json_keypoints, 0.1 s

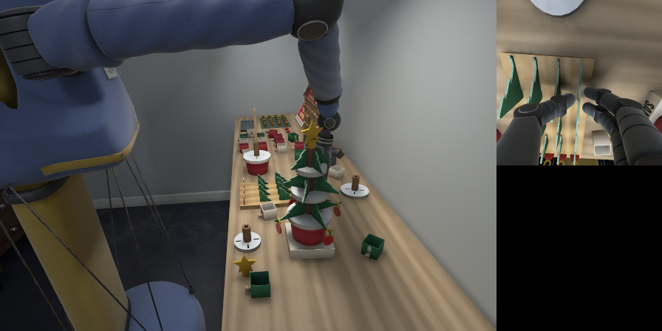R 777 -125 66, -17 4 -98, -21 -98 0, 13, tips 0 -19 176, 15 17 178, -15 17 178. Base. Camera 356 -969 611, 19 88 -43, 97 -23 -6
{"arm": {"points": [797.6, -130.0, 184.6, 780.5, -109.1, 66.5, 773.6, -141.5, 66.4], "thumb": [0.0, -18.6, 176.2], "index": [15.2, 17.0, 178.0], "middle": [-15.2, 16.8, 178.1]}, "base": [0.0, 0.0, 0.000]}

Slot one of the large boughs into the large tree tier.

{"arm": {"points": [797.8, -130.0, 173.7, 781.0, -108.8, 55.6, 774.0, -141.6, 55.4], "thumb": [0.0, -18.9, 176.3], "index": [15.2, 17.3, 178.1], "middle": [-15.2, 17.0, 178.2]}}
